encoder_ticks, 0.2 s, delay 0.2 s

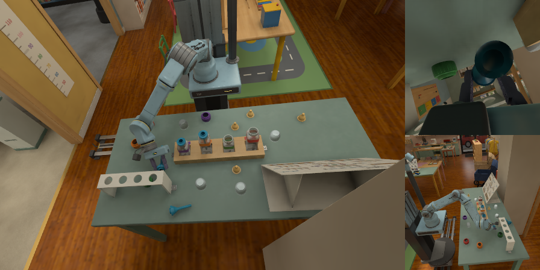R joints 5 56 -37 86 86 63 65, 727 -220 48, 73 22 -65, -13 97 19, 37. Torso joints 498. Base. Camera 1086 75 806, -56 -10 -82, 2 99 -13
2103,2686,1625,3026,3027,2767,2782,37,498,0,0,2048

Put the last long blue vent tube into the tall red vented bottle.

2182,2659,1677,3000,2735,2946,2641,32,498,0,0,2048
